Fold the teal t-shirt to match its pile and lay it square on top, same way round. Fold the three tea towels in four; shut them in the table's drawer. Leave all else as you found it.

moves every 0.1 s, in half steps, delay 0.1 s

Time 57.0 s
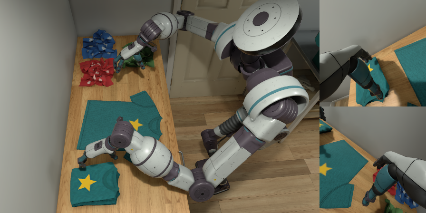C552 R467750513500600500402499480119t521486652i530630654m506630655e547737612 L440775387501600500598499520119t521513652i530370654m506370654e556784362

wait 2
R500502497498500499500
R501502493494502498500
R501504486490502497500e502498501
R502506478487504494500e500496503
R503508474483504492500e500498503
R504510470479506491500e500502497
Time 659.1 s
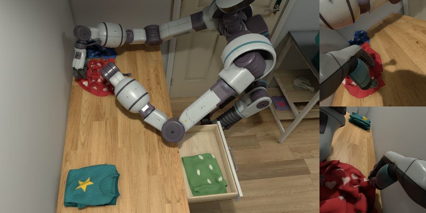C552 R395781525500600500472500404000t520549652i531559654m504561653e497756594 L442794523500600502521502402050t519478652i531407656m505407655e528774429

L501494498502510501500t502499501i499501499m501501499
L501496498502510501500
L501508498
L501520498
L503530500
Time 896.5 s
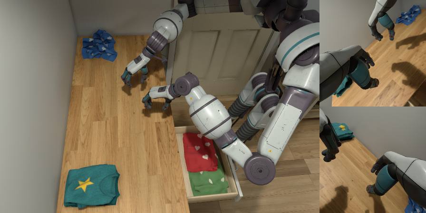C552 R474753491497600499409496459052t521522653i530594655m506595655e549709608 L503755454496600501597504478051t521478653i530406654m506406654e606735362

R418488522500500500500 L425486565
R417488523 L425488565e423498567
R416486522500500500500 L424488562500500500500
R417486523500500500500e478476480 L424486562
R418490522 L425488565
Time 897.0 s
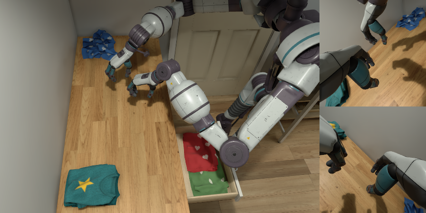C552 R452750497498600499409498459052t521522653i530594655m506595655e544705604 L484751470498600501598502478051t521478653i530406654m506406654e585736380

R419488524500500500500 L425488565500498500500
R418486522 L423488564
R417486523500500500500 L424488562
R417488523 L424488562
R418488522502498501500 L426488564502500501500
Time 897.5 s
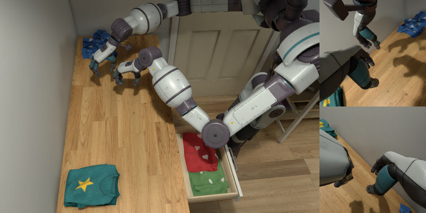C552 R432747503500600499409499458052t521522653i530594655m506595655e538700596 L465748487499600500598501479051t521478653i530406654m506406654e567732399

R418486522e472472455 L425488565
R417488523502500501500 L423488564500498500500
R417486523500500500500 L423486564
R417488523 L424488562
R421490521502500501500 L430492559e458454571
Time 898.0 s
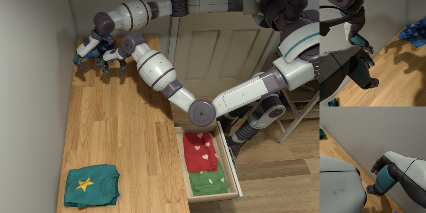C552 R411743508501600499410500457052t521522653i530594655m506595655e531694583 L446745503501600500598499480051t521478653i530406654m506406654e554723420

R449492513 L454492538
L482496513
L500502497502498501500
hold
hold
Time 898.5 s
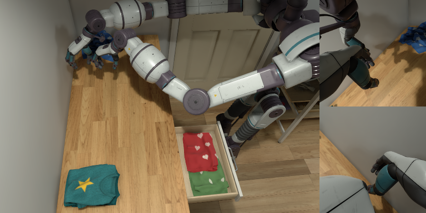C552 R402743511500600500410500457052t521522653i530594655m506595655e527690573 L438744510500600500598500480051t521478653i530406654m506406654e548717430

hold
hold
L497502500
R500498500
hold
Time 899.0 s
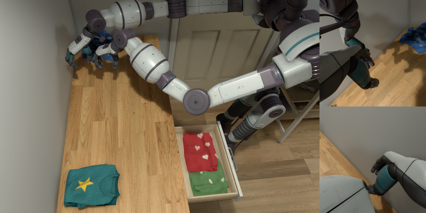C552 R402742511500600500410500457052t521522653i530594655m506595655e527690573 L437744510500600500598500480051t521478653i530406654m506406654e548717430

hold
hold
B501498496
B502491483
B504482465
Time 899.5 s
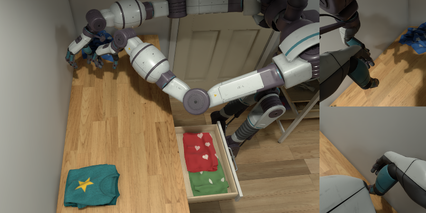C552 R402742511500600500409500458052t521522653i530594655m506595655e527690573 L438744511500600500598500480051t521478653i530406654m506406654e548717431

R498502512498500499500 B505475451
B506471444
L500502510 B506472447
B505478458
B503487475
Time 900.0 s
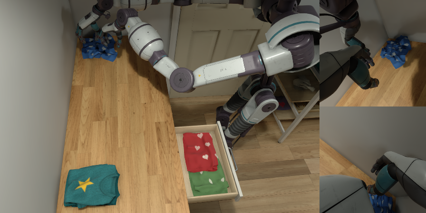C552 R404743569500600499403500474052t521522653i530594655m506595655e538690603 L439745562500600500593500463051t521478653i530406654m506406654e535717459

hold
hold
hold
hold
hold
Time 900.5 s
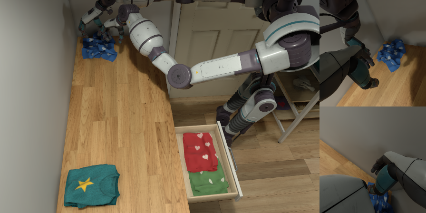C552 R406742574500600500403500477052t521522653i530594655m506595655e541690611 L441744566500600501592500461051t521478653i530406654m506406654e532717467

hold
hold
hold
hold
hold
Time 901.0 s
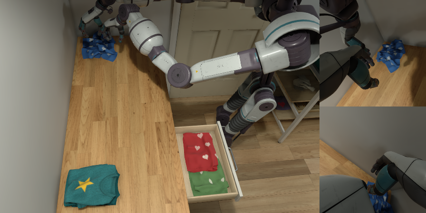C552 R406742576500600500403500477052t521522653i530594655m506595655e541690611 L441744568500600500592500461051t521478653i530406654m506406654e532717467

R500504503 L500504503
R502520501498500499500e498526499 L502518501e502522507
R503544500500500497500e495560503 L503540500500500497500e504554511
R505570497501500496500e492592514 L504564498499500494500e500586513
R501574498e492604522 L500568500e496598512
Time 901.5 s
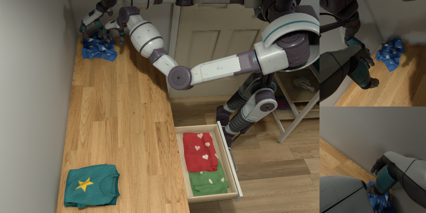C552 R407749576502600500403502477052t521522653i530594655m506595655e541695610 L442750568502600501592499461051t521478653i530406654m506406654e533721468

R496560502500500500500e493600518 L496558502e497594513
R499542502e493586512 L499542502e496580512
R503536500e493578512 L503538500e494574511
R503532500e493572512 L503534500e492570509
R498534499e492570509 L500536500e494568511
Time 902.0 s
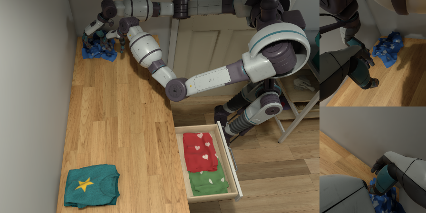C552 R407764576502600500403502477052t521522653i530594655m506595655e540720615 L442764568502600500592498461051t521478653i530406654m506406654e533744471

R497538500e492570507 L497538500e496566512
R497534500e492568504 L496534499499500502500e494564513
R497530500e493568502 L499534502e497564513
R498532499500500503500e493570499 L500536500e499564514
R498532499e495568496 L499532502500500503500e500562516
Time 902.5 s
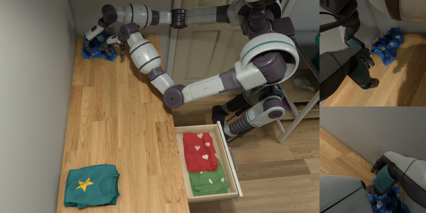C552 R407773576502600499403502477052t521522653i530594655m506595655e538738616 L441774568502600500592499461051t521478653i530406654m506406654e531762474

R497530500e495564493 L497532500e502560517
R497524500e493560492 L497526500e502556520
R498514499502500501500e493550492 L499516502e501544521
R500500500e496528492 L499500502499500502500e503524518
R499494502e499510492
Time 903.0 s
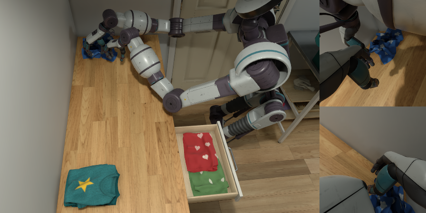C552 R406779576501600500403501477052t521522653i530594655m506595655e536754615 L441780568501600501592499461051t521478653i530406654m506406654e532776479

Re501500496
R501506498500500500500 L501506498
hold
R497502503500498500500 L499504502
R485490516500490500500 L494508511e489490491
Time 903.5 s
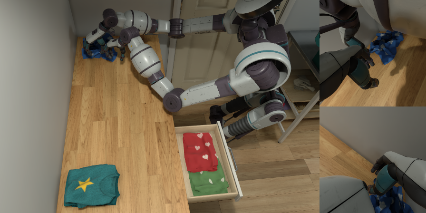C552 R406778576500600500403500477052t521522653i530594655m506595655e536755614 L441779568500600500592500460051t521478653i530406654m506406654e532777480

R472478529500482500500 L489510520e477478484
R463472537500478500500 L484514523e471470482
R461476536500478500500 L484514523e474470487
R461474536500478500500 L484514523e481476498
R464474535500480500500 L484512526503498500500e482474501
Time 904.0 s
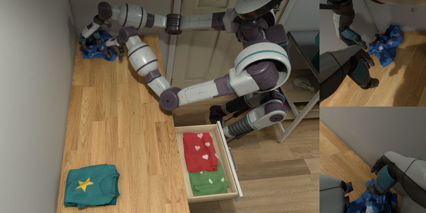C552 R398772583500600500408500461052t521522653i530594655m506595655e530746612 L438782573500600499592500461051t521478653i530406654m506406654e527771478

R475480528500484500500 L476518532e476468504
R482486522499490502500 L466518536502498501500e472458509
R488494518500492500500 L463524540500496500500e473454517
R486492517500492500500 L462522541502496501500e475452521
R487490516500492500500 L463522540502496501500e477452525
